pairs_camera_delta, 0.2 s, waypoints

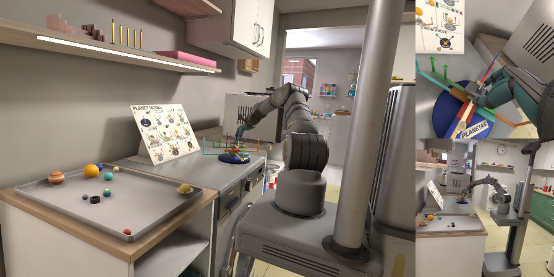R 150 15 1311, -38 91 13, -13 -20 97, 16, tips 14 19 105, 13 59 106, 6 37 53. Base. Camera 348, 5 -98 -18

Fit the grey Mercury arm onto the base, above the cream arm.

position x=+0 y=+0 z=+0 grip=+6 thumb thumb_x=+0 thumb_y=-6 thumb_z=+0 index index_x=+1 index_y=+6 index_z=+0 middle middle_x=+0 middle_y=+0 middle_z=+1 | base forward=+0 left=+0 turn_left=+0.0
